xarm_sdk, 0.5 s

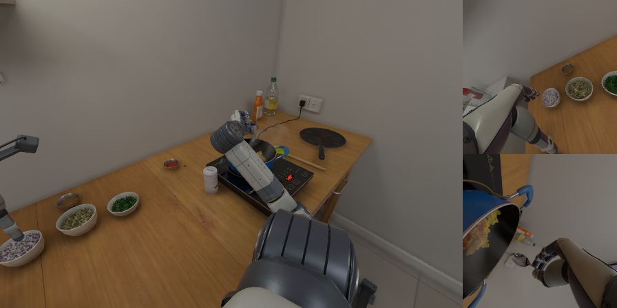R 311 -695 1044, -47 -85 -22, 87 -49 3, 2, tips 15 39 125, 24 55 125, 6 55 125, -11 43 57, -22 41 52. L 620 -84 1012, 0 0 -100, -100 0 0, 96, tips 15 12 123, 21 -106 124, 4 -106 125, -13 -107 122, -28 -104 102. Base. Head -63 33. Camera 91 -79 1343, 38 -75 -55, -89 -46 0
right.set_servo_cartesian([311.3, -695.2, 1044.3, 172.7, 77.2, 53.6])
right.set_gripper_position(15)
right.move_thumb(14.8, 38.7, 124.6)
right.move_index(23.8, 55.5, 125.3)
right.move_middle(6.1, 55.2, 125.5)
right.move_ring(-10.5, 42.7, 56.9)
right.move_little(-21.9, 41.2, 51.9)
left.set_servo_cartesian([619.5, -83.6, 1012.0, 180.0, 0.0, -89.9])
left.set_gripper_position(850)
left.move_thumb(15.1, 12.0, 123.1)
left.move_index(21.1, -105.7, 124.2)
left.move_middle(4.0, -106.2, 125.3)
left.move_ring(-12.5, -106.9, 121.6)
left.move_little(-28.1, -104.4, 102.2)
base.move(0.0, 0.0, 0.0)
head.move(-62.9, 33.1)

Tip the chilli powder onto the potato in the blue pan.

right.set_servo_cartesian([310.8, -695.3, 1045.7, 172.4, 77.3, 53.3])
right.set_gripper_position(0)
right.move_thumb(14.8, 48.3, 121.6)
right.move_index(23.1, 51.7, 123.7)
right.move_middle(5.5, 49.6, 122.7)
right.move_ring(-10.7, 43.0, 56.8)
right.move_little(-21.4, 40.8, 52.2)
left.set_servo_cartesian([619.4, -83.5, 1011.8, 180.0, 0.0, -90.0])
base.move(0.1, 0.0, 0.0)
